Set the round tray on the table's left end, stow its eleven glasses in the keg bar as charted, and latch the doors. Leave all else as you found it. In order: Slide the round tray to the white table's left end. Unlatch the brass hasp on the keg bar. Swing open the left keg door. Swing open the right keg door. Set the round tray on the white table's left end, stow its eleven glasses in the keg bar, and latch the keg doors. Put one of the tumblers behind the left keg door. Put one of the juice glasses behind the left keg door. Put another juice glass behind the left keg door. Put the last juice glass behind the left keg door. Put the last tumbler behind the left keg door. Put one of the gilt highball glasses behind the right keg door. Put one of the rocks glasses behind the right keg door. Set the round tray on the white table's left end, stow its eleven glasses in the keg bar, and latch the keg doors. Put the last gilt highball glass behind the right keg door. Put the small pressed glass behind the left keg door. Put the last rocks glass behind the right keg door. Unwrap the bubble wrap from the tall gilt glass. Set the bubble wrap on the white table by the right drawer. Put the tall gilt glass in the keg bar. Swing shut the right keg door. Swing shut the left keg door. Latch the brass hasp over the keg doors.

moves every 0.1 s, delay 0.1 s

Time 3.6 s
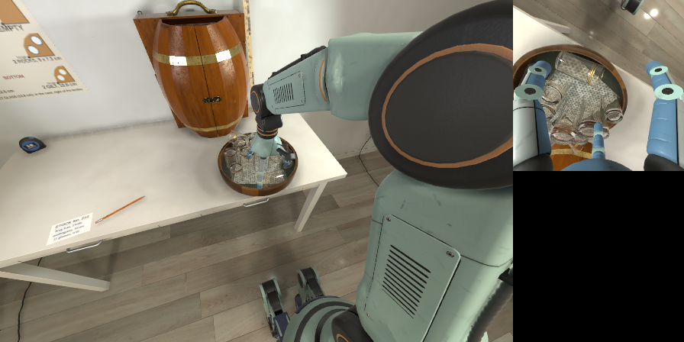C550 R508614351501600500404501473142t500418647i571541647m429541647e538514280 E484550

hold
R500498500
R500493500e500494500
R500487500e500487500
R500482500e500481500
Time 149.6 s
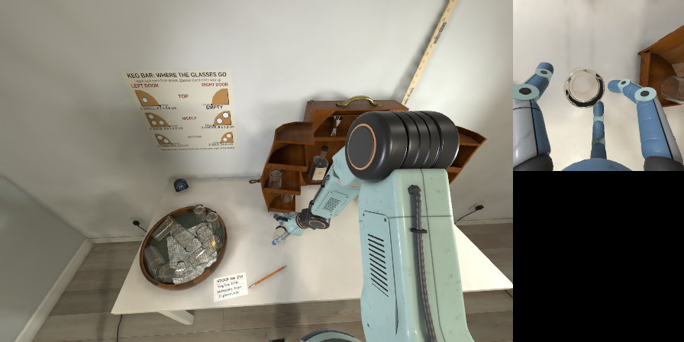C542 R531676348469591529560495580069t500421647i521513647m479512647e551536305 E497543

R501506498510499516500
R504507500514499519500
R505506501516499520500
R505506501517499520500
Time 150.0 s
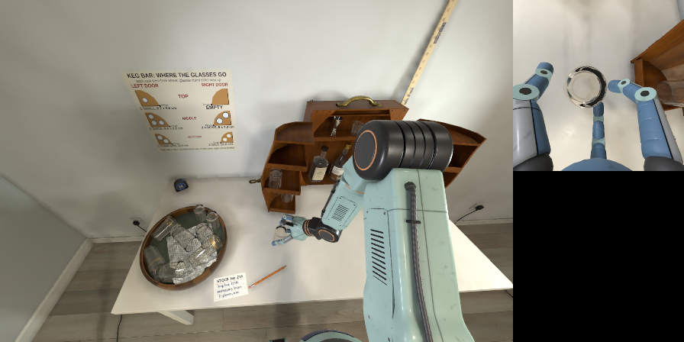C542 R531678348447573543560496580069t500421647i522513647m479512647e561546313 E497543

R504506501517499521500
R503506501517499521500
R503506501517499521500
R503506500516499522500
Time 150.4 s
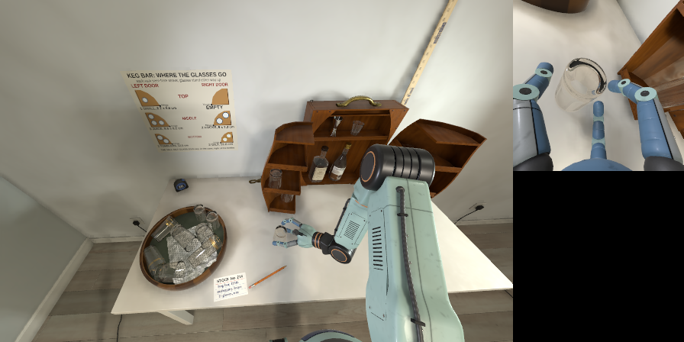C543 R532680349428541557560495580069t500421647i522513647m478512647e576568322 E497543

R503506499515499521500
R502504499510499513500
hold
R500500500
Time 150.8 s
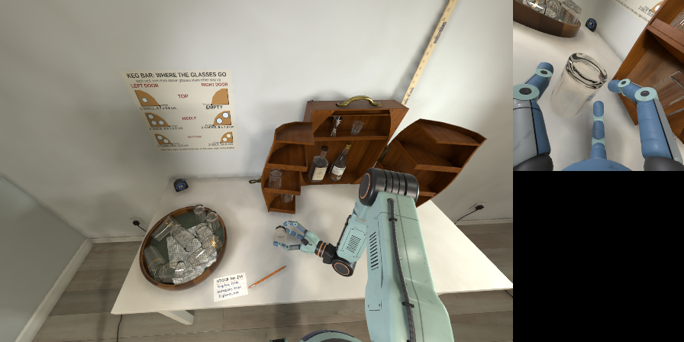C543 R533680349422517560560495580069t500421647i522513647m478512647e583584325 E497543

hold
hold
R499500500
R498500501
R498500501
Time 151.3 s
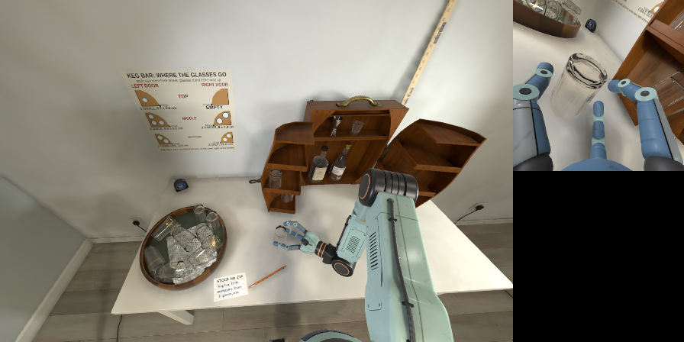C542 R532681349422518560560495580069t500421647i522513647m478512647e582584325 E497543

hold
hold
Rt500509500i493496499m507496500
Rt500513502i494497501m506497501
Rt500514502i494497501m506497501
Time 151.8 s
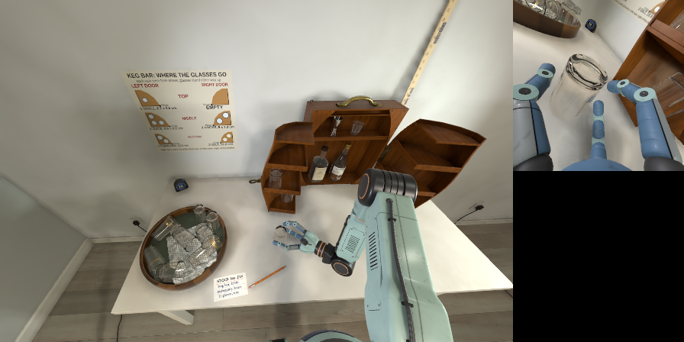C542 R532681349422518560560495580058t500429647i517510647m483510647e582584325 E497543

Rt500514501i494497501m506497501
Rt500512500i493496500m506496500
Rt500511499i492495498m508495498
Rt500512498i491494497m508494497
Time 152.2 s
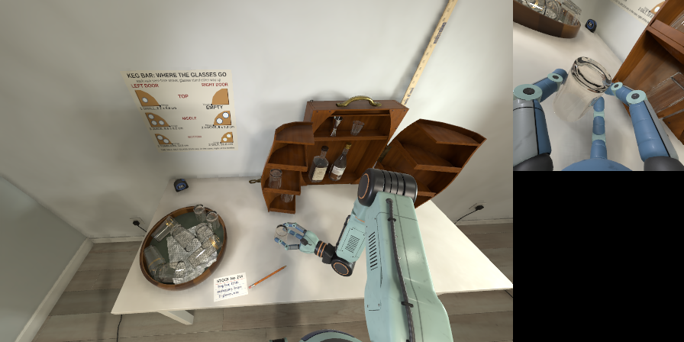C543 R532681349422518560560495580043t500441648i512508649m487509649e582584325 E497543

Rt500513498i491492496m508493497
Rt500516499i494493497m506493498
Rt500521498m505493497
Rt500524498i496493497m504493497
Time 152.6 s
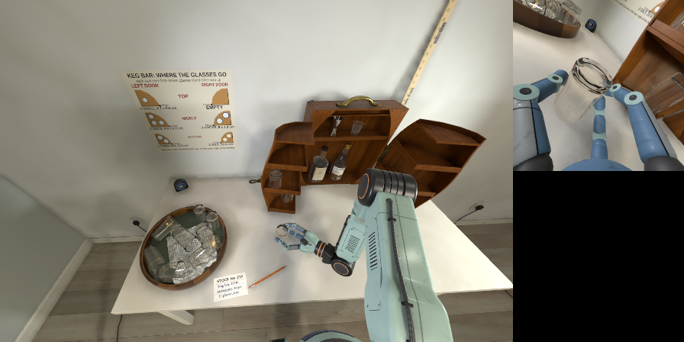C542 R532681349422518560560495580040t500443647i510509649m489509649e582584325 E497543

Rm503492497
R500498501
R500487505500501501500
R501475510500502501500
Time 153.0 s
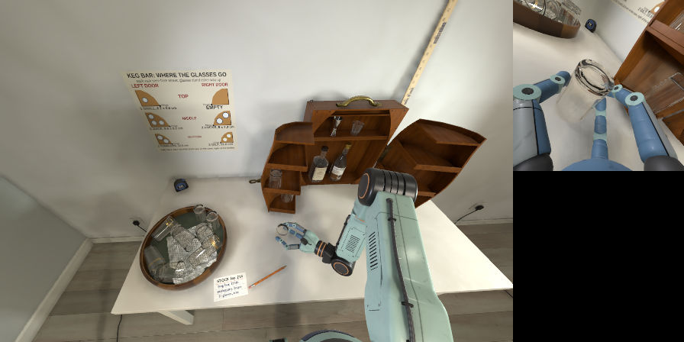C543 R532678350422517560561495579041t500446647i510512649m488512650e582582324 E497543

R504469519500503501500
R508468526499503502500
R517468527499502503500
R526469525499501503500
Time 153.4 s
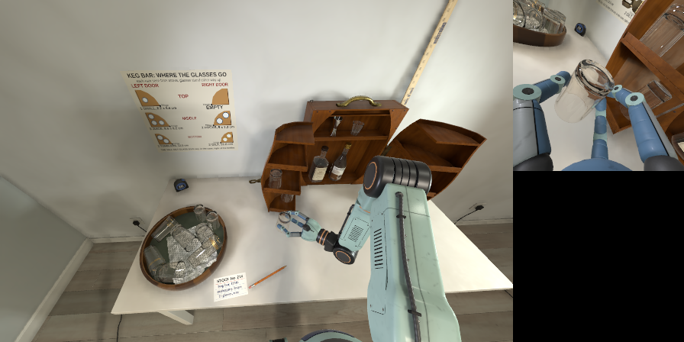C543 R536665360424516563564498577041t500446647i510512649m488512650e580568321 E497543

R535471520498499501500
R539473516
R541474514498499499500
R540473515498500498500
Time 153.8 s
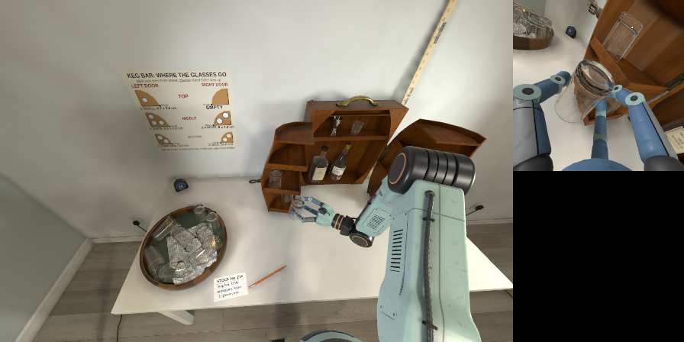C543 R552653368423518561562500578041t500446647i510512649m488512650e587558313 E497543

R537473518499501498500
R532472523501502498500
R525472530
R518472535502503499500
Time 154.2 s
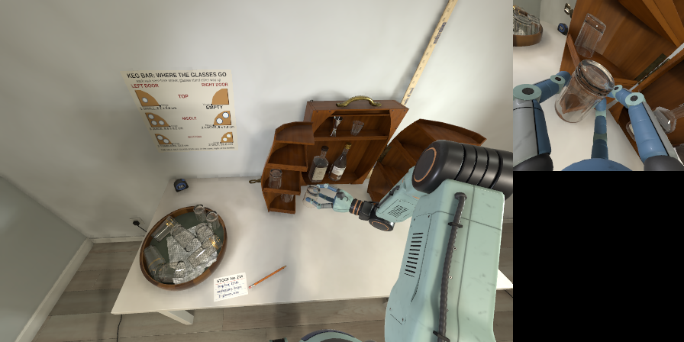C542 R566641378425520562563498577041t500446647i510512649m488512650e590551307 E497543

R512472538503504499500
R507473537503504500500
R503484523502503500500
R501495508
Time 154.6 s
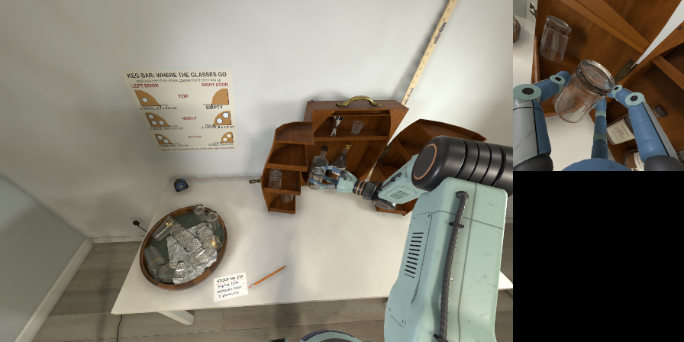C543 R570631392428519566567495574041t500446647i510512649m488512650e588549307 E497543

hold
hold
R495500505500500498500
R491499512500500497500
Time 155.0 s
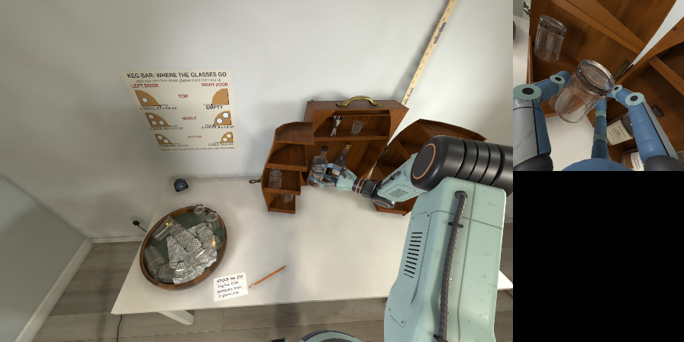C542 R569631393428519567567494574041t500446647i510512649m488512650e587549308 E497543

R487499515500500497500
R484500515
R483500516
R482500516
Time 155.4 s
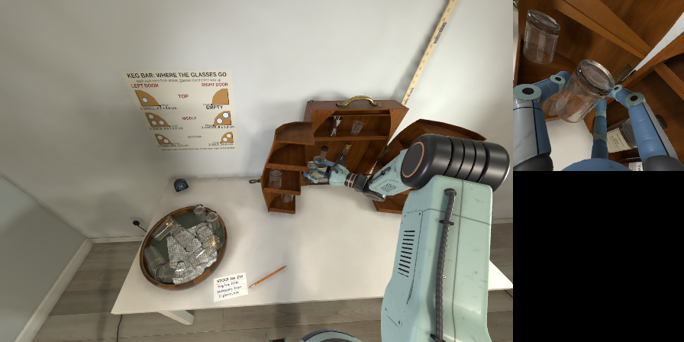C543 R563631400429521567567492574041t500446647i510512649m488512650e582550310 E497543

R483499516
R483499515
R482499515
R483499515
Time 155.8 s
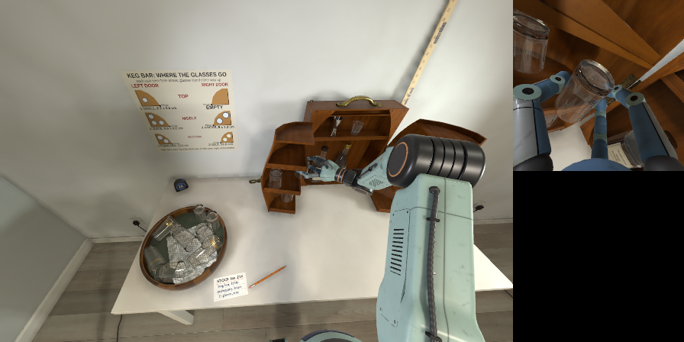C543 R556631407429521567567492574041t500446647i510512649m488512650e578552313 E497543

R484500514
R487500512
R489500509
R492499507
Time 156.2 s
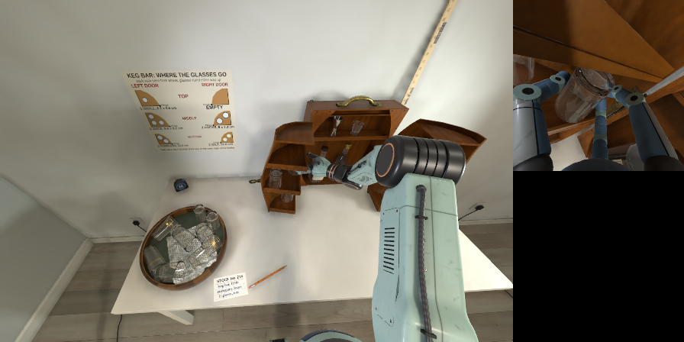C543 R549631412429521567567492574041t500446647i510512649m488512650e575553315 E497543

R495500504
R498501501
R500504500
R501507500
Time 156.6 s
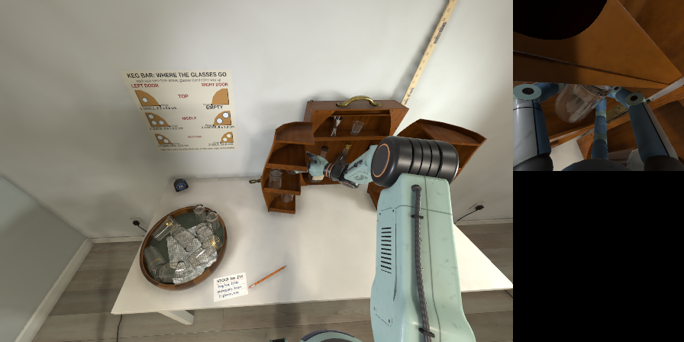C543 R548632413429521567567492574041t500446647i510512649m488512650e574554316 E497543

R500508500
R500509500
R500509500
R500508500
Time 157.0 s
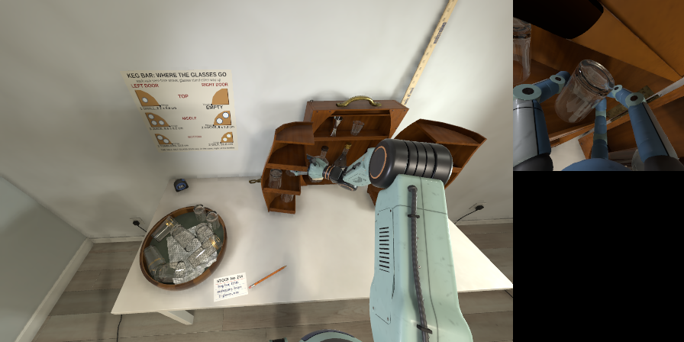C543 R548636413429521567567492574041t500446647i510512649m488512650e574557317 E497543

hold
R500502500
hold
hold
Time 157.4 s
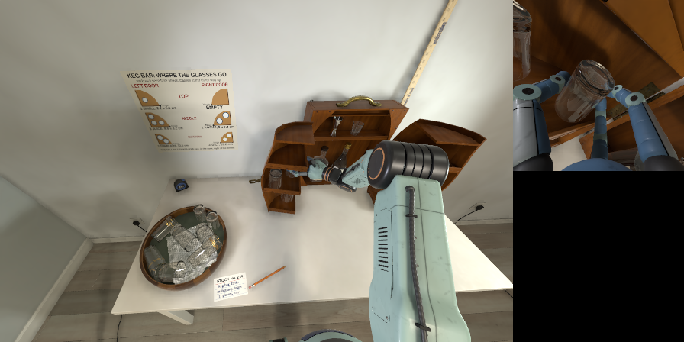C542 R548637413429521567567492574041t500446647i510512649m488512650e574558318 E497543

hold
R500500500t500491500i506504500m493504500
Rt500487499m494503499
Rt500484498i506503499m494503499
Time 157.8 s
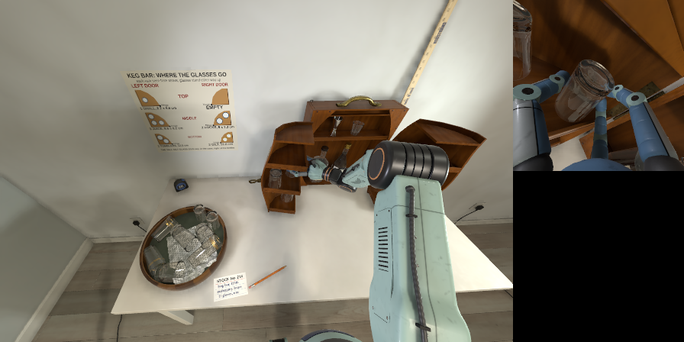C543 R548637413429521567567492574051t500440647i513514649m485514649e574558318 E497543

Rt500491499i507503500m495502500
Rt500502500i505499499m497499499
Rt500506501i504498499m498498499
Rt500506501i503497499
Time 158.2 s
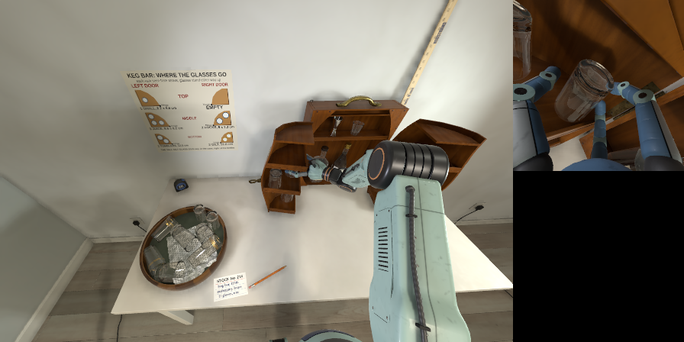C542 R548637413429521567567492574059t500435646i519514648m480514648e574558318 E497543

Ri502498499m499499499
Rm499499499
Rt500501500i502498499
hold
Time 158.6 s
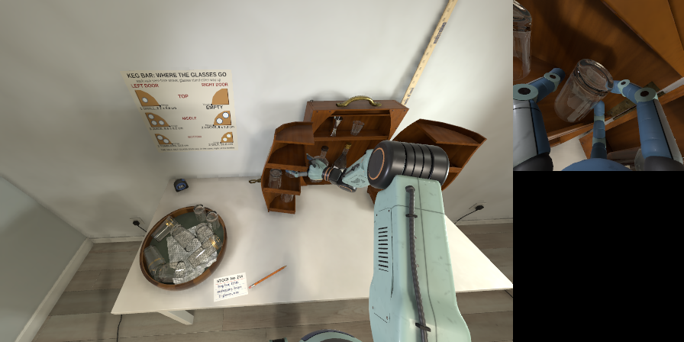C543 R548637413429521567567492574057t500438647i521512647m480513647e574558318 E497543

Ri502499499
hold
R501500499i500501500
R506500497i498501501
R513500493
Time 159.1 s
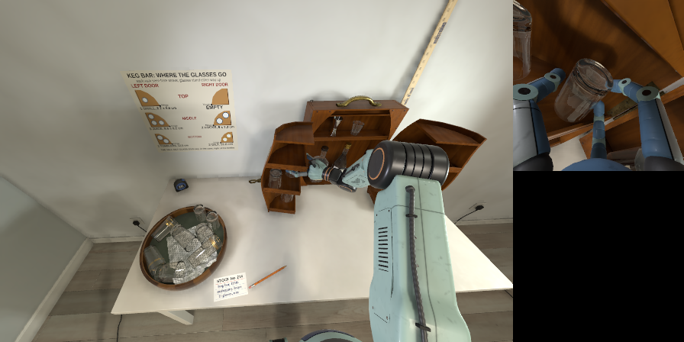C543 R549637413429521567567492574058t500438647i522513646m479513647e575558317 E497543

R521500486
R527501478
R530502471i500499500
R529503466500499499500m499500500
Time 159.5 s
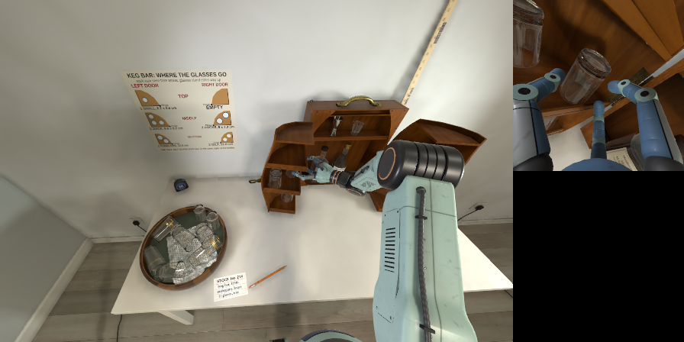C543 R558637406429521567567492574057t500438647i521513647m479513647e581555314 E497543

R522507460500499498500
R511511456500498498500
R498514454501497498500
R487516454501496499500
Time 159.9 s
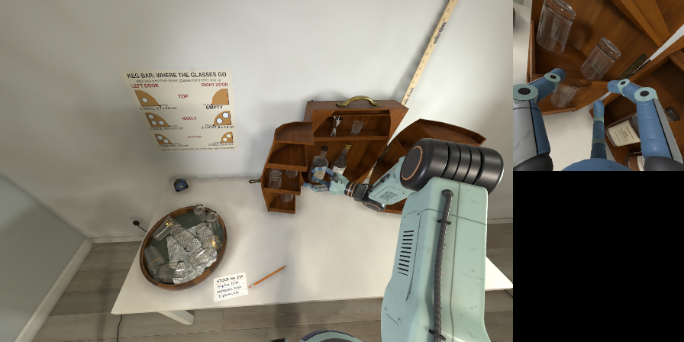C542 R566641388428523566566490575058t500438647i521512647m479513647e587552309 E497543

R475516459501495500500
R466516466501494500500
R456516476501493501500
R451516486501492503500
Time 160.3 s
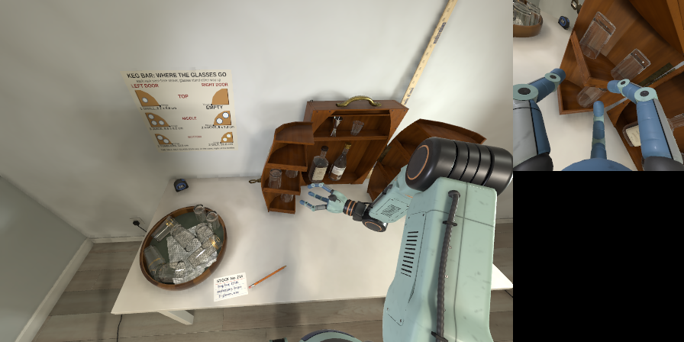C542 R554647371424521561561489579058t500438647i521512647m479513647e585552311 E497543

R449515495501492503500
R448514501500492503500
R447514505500492503500
R447513507501493502500
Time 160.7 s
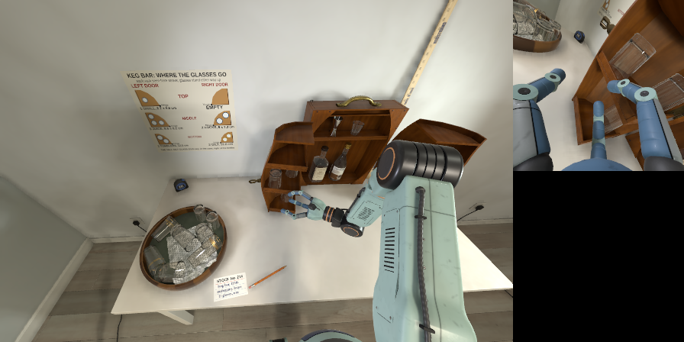C542 R531654369416517552551491585058t500438647i521512647m478513647e573560319 E497543

R448511509502494502500
R447510509502495502500
R447508510502495502500
R447505509502496502500
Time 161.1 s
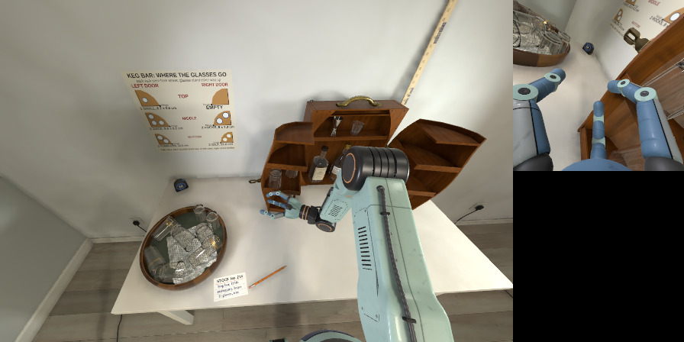C543 R508658373412513545544490589058t500438647i521512647m478513647e558567325 E497543

R446504505503497502500
R446503500503498503500
R448504491501498505500
R452505481499497506500
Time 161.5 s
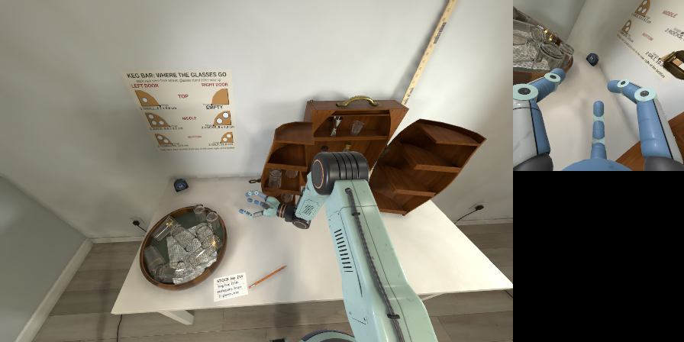C543 R485660374409508541540488591058t500438647i521512647m478513647e542572326 E497543

R455508473498497507500
R461508471497497507500
R478506481498498504500
hold
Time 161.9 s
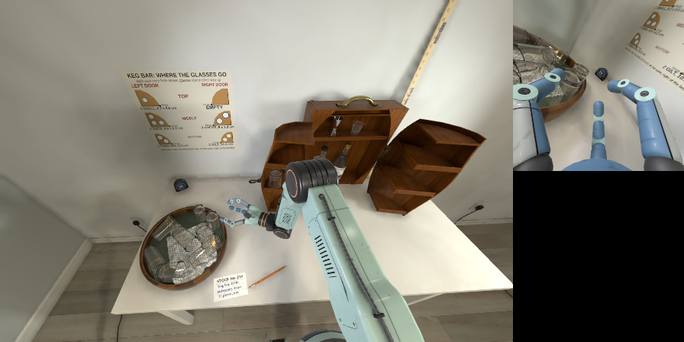C543 R467663363407501537537495593058t500438647i521512647m478513647e530577326 E497543

R501500500
hold
hold
Ri499499500
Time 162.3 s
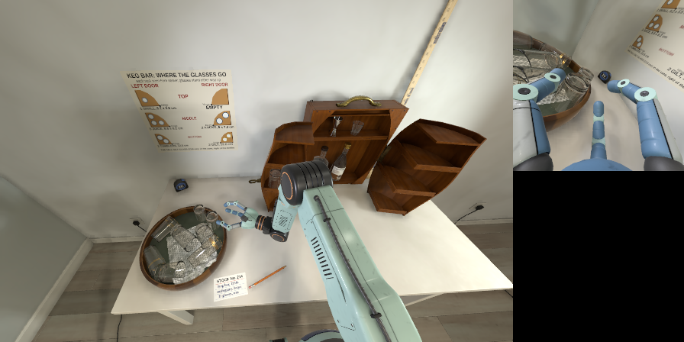C543 R466663363407500537537495593058t500438647i521512647m478513647e530577326 E497543

Rt500493500i494497500m507496500
hold
Rt500493500
Rt500496500
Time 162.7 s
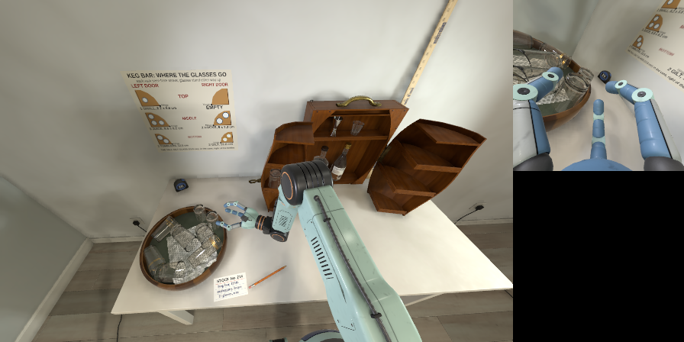C543 R466663363407500537537495593054t500432647i516510647m484510647e530577326 E497543

Rt500497500
hold
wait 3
R490507503
R481513507
